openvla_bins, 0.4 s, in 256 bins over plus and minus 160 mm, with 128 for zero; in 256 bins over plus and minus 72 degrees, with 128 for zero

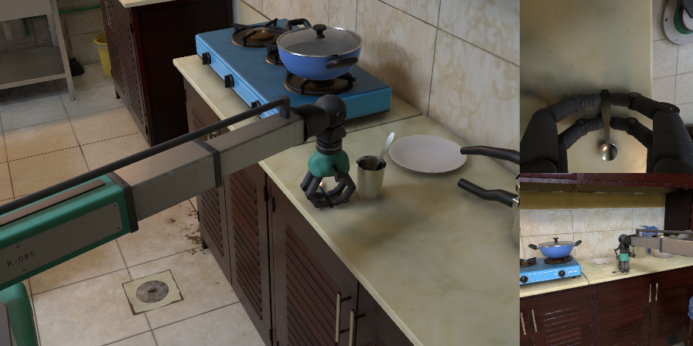R 163 71 1533, 3 85 53, -97 16 -19, 10, tips 18 -14 130, 18 12 131, -18 12 131, -18 -12 131. Camera 871, -4 -85 -53

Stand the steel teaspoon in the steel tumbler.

128 122 125 128 128 128 0 128 129 126 128 126 126 128 126 126 128 131 126
